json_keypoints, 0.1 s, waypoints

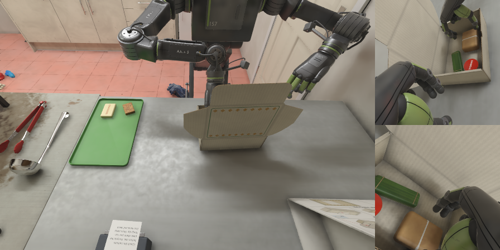R 486 -42 72, -4 0 -100, 100 7 -4, 62, tips 15 8 125, 24 85 125, 6 85 125, -10 41 65, -22 39 59. L 454 216 174, 3 -1 -100, -57 82 -3, 36, tips 15 -21 125, 24 -72 125, 6 -72 125, -10 -40 66, -21 -39 59. Base. Camera 952 -154 588, -63 0 -77, -1 100 1
{"right": {"points": [491.0, -41.2, 191.6, 445.0, -44.4, 73.5, 526.3, -38.9, 69.9], "thumb": [15.3, 8.2, 124.5], "index": [24.0, 84.7, 125.4], "middle": [6.3, 84.9, 125.3], "ring": [-9.8, 40.6, 64.7], "little": [-21.6, 39.5, 58.6]}, "left": {"points": [450.2, 217.4, 293.9, 438.3, 239.2, 173.3, 469.8, 193.3, 174.7], "thumb": [14.9, -21.4, 124.8], "index": [23.6, -71.8, 125.3], "middle": [6.1, -72.3, 125.1], "ring": [-9.9, -40.4, 65.9], "little": [-21.1, -39.3, 59.3]}, "base": [0.0, 0.0, 0.000]}

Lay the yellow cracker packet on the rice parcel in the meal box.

{"right": {"points": [492.1, -42.0, 216.8, 445.2, -44.7, 99.1, 526.5, -39.1, 94.8], "thumb": [15.4, 8.5, 124.5], "index": [23.9, 83.9, 125.4], "middle": [6.3, 84.3, 125.4], "ring": [-9.8, 40.6, 64.8], "little": [-21.3, 39.5, 58.7]}, "left": {"points": [450.0, 217.2, 293.9, 438.5, 239.0, 173.3, 469.7, 193.2, 174.8], "thumb": [14.8, -21.5, 124.8], "index": [22.8, -72.4, 124.5], "middle": [6.1, -72.2, 125.2], "ring": [-9.9, -40.4, 65.7], "little": [-20.8, -39.3, 59.4]}, "base": [-0.1, 0.0, 0.000]}
